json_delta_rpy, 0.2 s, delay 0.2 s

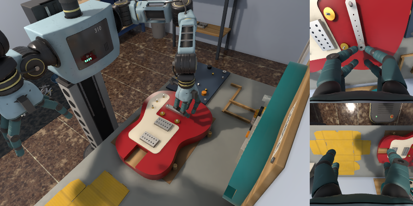R 354 -361 321, 0 0 -100, 0 100 0, 112, tips 19 -66 131, 19 66 131, -19 66 131, -19 -66 131. L 518 74 84, 9 -2 -100, 25 97 0, 13, tips 19 15 131, 19 -15 131, -19 -15 131, -19 14 131. Base. Camera 776 -415 684, -47 53 -71, 80 60 -7

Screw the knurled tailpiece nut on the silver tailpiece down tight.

{"left": {"position": {"x": -0.1, "y": -0.1, "z": -3.8}, "grip": 0.03, "thumb": {"thumb_x": 0.0, "thumb_y": -2.5, "thumb_z": 0.0}, "index": {"index_x": 0.0, "index_y": 2.6, "index_z": 0.0}, "middle": {"middle_x": 0.0, "middle_y": 2.7, "middle_z": 0.0}, "ring": {"ring_x": 0.0, "ring_y": -2.7, "ring_z": -0.1}}}
